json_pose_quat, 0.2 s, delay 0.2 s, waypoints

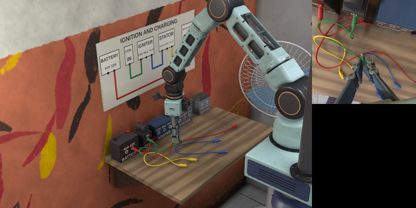R 523 4 67, 0 0 -100, 49 -87 0, 10. Base. Camera -481 1093 986, 63 -62 -46, -72 -70 -5
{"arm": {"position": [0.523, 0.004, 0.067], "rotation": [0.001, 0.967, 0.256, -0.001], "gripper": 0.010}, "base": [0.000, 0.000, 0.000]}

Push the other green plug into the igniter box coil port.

{"arm": {"position": [0.541, -0.013, 0.053], "rotation": [0.003, 1.000, 0.017, -0.003], "gripper": 0.000}}
